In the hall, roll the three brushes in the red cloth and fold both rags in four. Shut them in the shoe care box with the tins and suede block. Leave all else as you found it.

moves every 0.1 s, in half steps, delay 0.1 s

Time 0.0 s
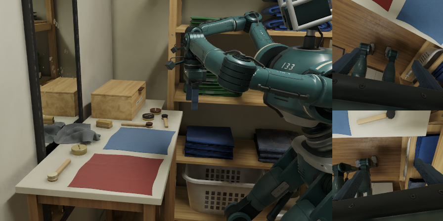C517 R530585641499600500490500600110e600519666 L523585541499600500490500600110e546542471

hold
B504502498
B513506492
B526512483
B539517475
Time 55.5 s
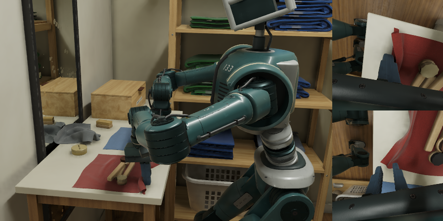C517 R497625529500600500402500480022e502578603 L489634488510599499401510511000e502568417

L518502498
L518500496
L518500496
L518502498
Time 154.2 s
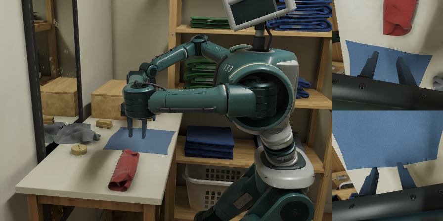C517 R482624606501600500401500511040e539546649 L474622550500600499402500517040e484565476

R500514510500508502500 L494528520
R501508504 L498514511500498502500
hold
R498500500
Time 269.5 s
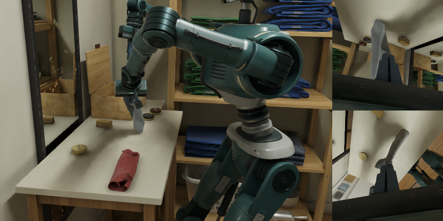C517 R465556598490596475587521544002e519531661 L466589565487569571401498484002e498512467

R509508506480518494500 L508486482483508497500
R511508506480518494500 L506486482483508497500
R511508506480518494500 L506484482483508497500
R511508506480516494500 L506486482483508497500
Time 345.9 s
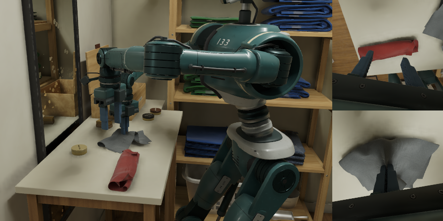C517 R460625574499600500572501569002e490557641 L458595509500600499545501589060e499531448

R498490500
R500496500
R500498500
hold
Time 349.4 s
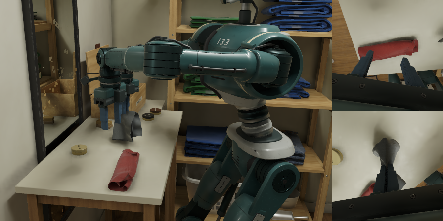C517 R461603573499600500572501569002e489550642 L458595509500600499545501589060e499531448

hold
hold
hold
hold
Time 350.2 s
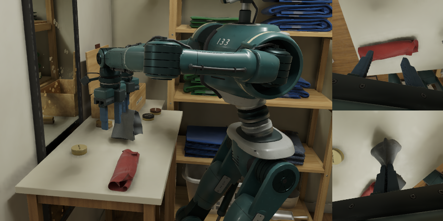C517 R461602573499600500572501569002e489549642 L458595509500600499545501589060e499531448

hold
hold
hold
hold
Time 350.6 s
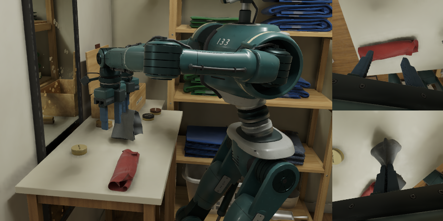C517 R461602573499600500572501569002e489549642 L458595509500600499545501589060e499531448

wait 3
R498496502
R499492506
R498486511502498500500
R497480515502496500500
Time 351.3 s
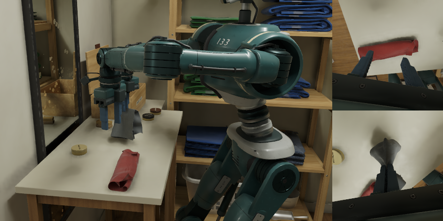C517 R461601574500600500572500570002e490548643 L458595509500600499545501589060e499531448

R494474520500494502500
R495468524500494502500
R496464529500494500500
R494460532500492500500
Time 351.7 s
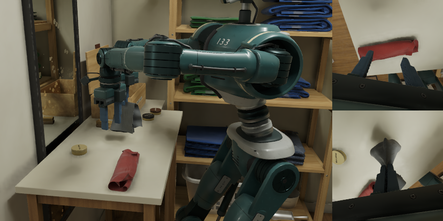C517 R460594579499600500569501573002e492546646 L458595509500600499545501589060e499531448

R493458534502490502500
R493460534502492502500
R491462537500492502500
R492466540500490500500
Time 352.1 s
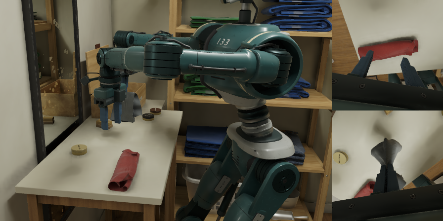C517 R458586586497600501564501577002e497542650 L458595509500600499545501589060e499531448

R491472543502490500500
R491476545502490502500
R490480547500490502500
R490484549500488502500
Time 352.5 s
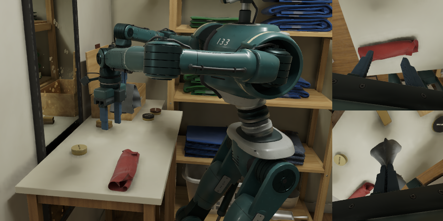C517 R456581596496600501558502581002e502540654 L458595509500600499545501589060e499531448

R488486552502488500500
R488486552502488500500
R488486552500488502500
R488488552500488502500
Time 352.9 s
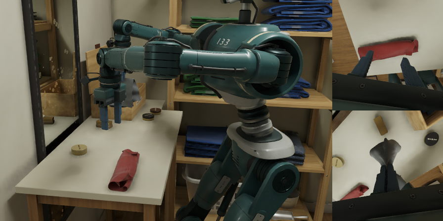C517 R454578607495600501550502586002e508539657 L458595509500600499545501589060e499531448

R488488552502490502500
R488488552502490500500
R488488552500488500500
R491488553500488502500
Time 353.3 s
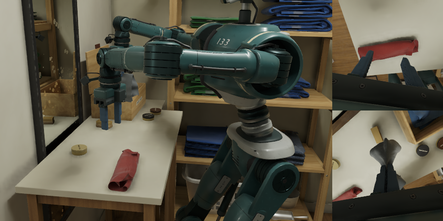C517 R452575618495600501543501590002e513539659 L458595509500600499545501589060e499531448

R491490553502490502500
R491490553502490500500
R493494553500490500500
R494496550500492500500
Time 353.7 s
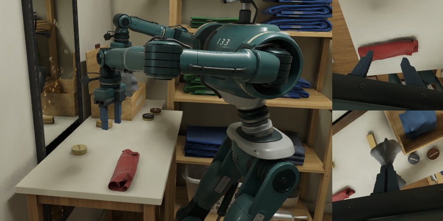C517 R450573629494600501536501593002e517538661 L458595509500600499545501589060e499531448

R496498531
R498498511
hold
hold
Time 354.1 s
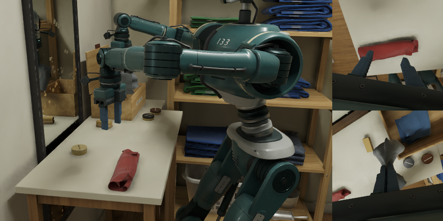C517 R449573633494600501535501594002e518538661 L458595509500600499545501589060e499531448

hold
hold
hold
R498500521500496500500
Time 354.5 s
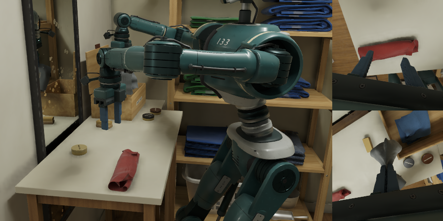C517 R449573633494600501535501594002e518538661 L458595509500600499545501589060e499531448

R497500544500494500500
R497500556500494500500
R496500556500494500500
R496500556500494498500
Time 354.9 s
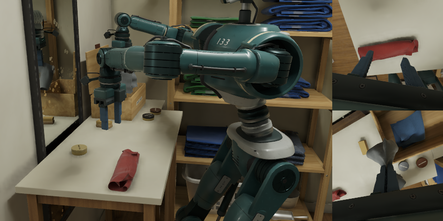C517 R449573643493600501531501595002e521537662 L458595509500600499545501589060e499531448

R497500554502494498500
R497500554502494500500
R497498554502494500500
R495498554500494500500
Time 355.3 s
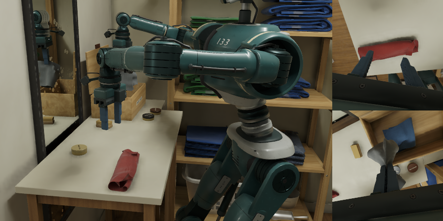C517 R448572655494600501527500596002e522537663 L458595509500600499545501589060e499531448

R495500554500494500500
R495500554500494500500
R497500554502494500500
R497500554502494500500
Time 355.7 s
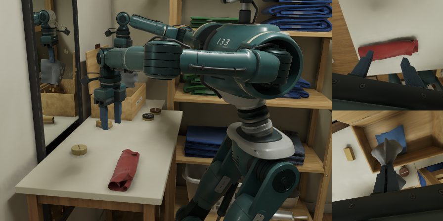C517 R447572666494600501523500597002e522537663 L458595509500600499545501589060e499531448

R497500554500494498500
R497500554500494498500
R497500554500494500500
R497502554502496500500
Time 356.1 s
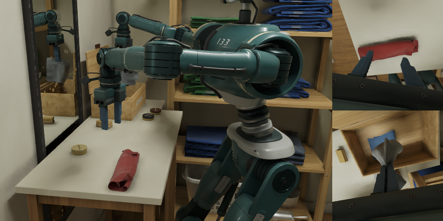C517 R447572678495600501518500598002e519537662 L458595509500600499545501589060e499531448

R499502553502496498500
R501502553
R503504553500498498500
R504504548500498498500
